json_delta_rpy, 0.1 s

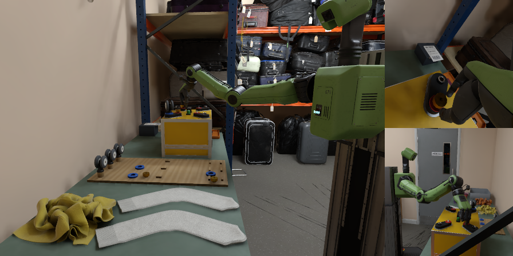R 513 -693 238, -1 0 -100, 29 -96 -1, 15, tips 15 25 124, 15 66 125, 6 44 74, -10 40 66. Base. Camera 704 724 391, -16 -97 -20, -99 17 0

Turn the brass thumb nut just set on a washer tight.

{"arm": {"position": {"x": 4.4, "y": 1.5, "z": 0.5}, "rotation": {"roll": -0.2, "pitch": -0.4, "yaw": 0.6}, "grip": 0.16}}
